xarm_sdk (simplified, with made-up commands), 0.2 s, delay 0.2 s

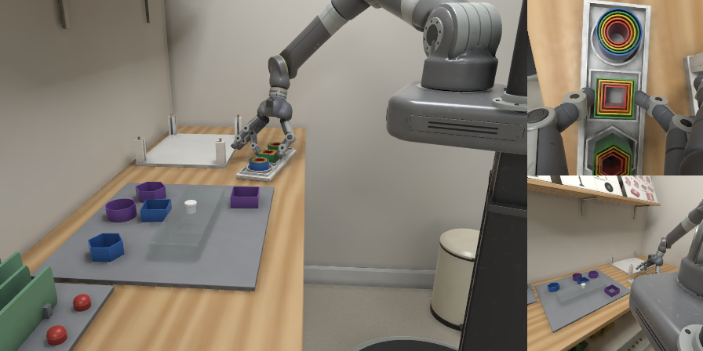R 605 -225 50, -2 41 -91, 99 15 5, 50, tips 0 -39 176, 30 108 169, 0 35 178, -30 115 165. Camera -11 1010 472, 43 -83 -35, -89 -46 -1
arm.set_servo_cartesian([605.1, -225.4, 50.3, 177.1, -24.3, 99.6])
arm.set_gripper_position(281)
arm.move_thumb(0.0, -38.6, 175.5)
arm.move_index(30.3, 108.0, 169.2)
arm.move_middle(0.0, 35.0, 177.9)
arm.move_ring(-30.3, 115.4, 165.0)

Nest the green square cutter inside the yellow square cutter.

arm.set_servo_cartesian([605.2, -225.5, 50.3, 177.1, -24.3, 99.6])
arm.set_gripper_position(337)
arm.move_thumb(0.0, -44.7, 175.7)
arm.move_index(30.3, 107.7, 169.4)
arm.move_middle(0.0, 40.4, 178.2)
arm.move_ring(-30.3, 116.2, 164.4)
